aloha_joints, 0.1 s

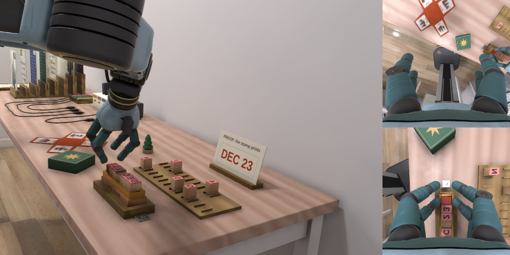R joints 55 90 -70 128 -85 55 -123, 387 -260 87, 18 40 -90, 91 -40 0, 19, tips 19 -18 131, 19 17 131, -19 19 131, -19 -19 131. L joints 118 14 -92 80 -64 100 -22, 451 11 328, 0 0 -100, 0 -100 0, 112, tips 19 66 131, 19 -66 131, -19 -66 131, -19 66 131. Torso joints 672. Camera -208 -823 348, 83 50 -24, 53 -85 6
[2.058, 0.253, -1.602, 1.400, -1.119, 1.737, -0.392, 1.00, 0.019, 0.066, 0.131, 0.019, -0.066, 0.131, -0.019, -0.066, 0.131, -0.019, 0.066, 0.131, 0.955, 1.577, -1.218, 2.232, -1.483, 0.969, -2.153, 0.17, 0.019, -0.018, 0.131, 0.019, 0.017, 0.131, -0.019, 0.019, 0.131, -0.019, -0.019, 0.131, 0.672]

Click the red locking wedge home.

[2.058, 0.252, -1.602, 1.400, -1.119, 1.737, -0.393, 1.00, 0.019, 0.066, 0.131, 0.019, -0.066, 0.131, -0.019, -0.066, 0.131, -0.019, 0.066, 0.131, 0.955, 1.577, -1.218, 2.232, -1.483, 0.969, -2.153, 0.08, 0.019, -0.013, 0.131, 0.019, 0.011, 0.131, -0.019, 0.013, 0.131, -0.019, -0.013, 0.131, 0.672]
